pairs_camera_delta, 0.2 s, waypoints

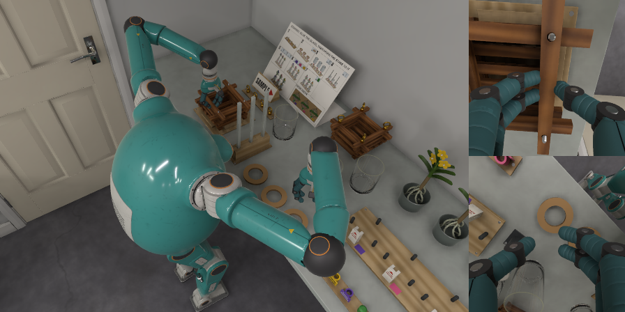R 237 132 1146, -1 64 77, -97 -18 14, 25, tips 0 -22 146, 12 21 147, -12 20 146. L -95 -224 1556, 2 61 79, -84 43 -32, 12, tips 0 16 145, 12 -13 146, -12 -13 147. Base. Camera 1178, 1 -63 -78

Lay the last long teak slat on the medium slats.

R: position x=+0 y=+0 z=+0 grip=-1 thumb thumb_x=+0 thumb_y=+1 thumb_z=+0 index index_x=+0 index_y=+0 index_z=+0 middle middle_x=+0 middle_y=+0 middle_z=+0 | L: position x=+0 y=+0 z=+0 rotation rx=+0.1 ry=+0.0 rz=+0.1 grip=-11 thumb thumb_x=+0 thumb_y=+1 thumb_z=+0 index index_x=+0 index_y=+1 index_z=+0 middle middle_x=+0 middle_y=+1 middle_z=+0
